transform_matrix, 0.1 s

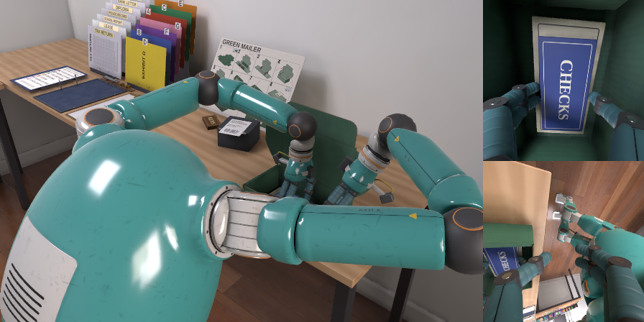R 339 -239 904, -37 37 -85, -92 -28 28, 36, tips 0 -27 146, 12 26 146, -12 26 146. L 459 -82 792, 1 0 -100, 100 -4 1, 74, tips 0 48 146, 12 -44 147, -12 -44 147. Base. Camera -345 -609 1487, 64 58 -51, 67 -74 0
right matrix: 0.137 -0.919 -0.370 0.339 -0.887 -0.280 0.367 -0.239 -0.441 0.278 -0.853 0.904; gripper: 0.036; thumb: 0.000 -0.027 0.146; index: 0.012 0.026 0.146; middle: -0.012 0.026 0.146
left matrix: 0.038 0.999 0.009 0.459 0.999 -0.038 0.002 -0.082 0.003 0.009 -1.000 0.792; gripper: 0.074; thumb: 0.000 0.048 0.146; index: 0.012 -0.044 0.147; middle: -0.012 -0.044 0.147
base: 0.000 0.000 0.000

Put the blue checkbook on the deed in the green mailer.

right matrix: 0.137 -0.919 -0.370 0.340 -0.887 -0.280 0.367 -0.239 -0.441 0.278 -0.853 0.904; index: 0.012 0.025 0.147; middle: -0.012 0.026 0.147
left matrix: 0.038 0.999 0.011 0.459 0.999 -0.038 0.003 -0.081 0.003 0.011 -1.000 0.791; gripper: 0.093; thumb: 0.000 0.057 0.146; index: 0.012 -0.055 0.147; middle: -0.012 -0.055 0.147
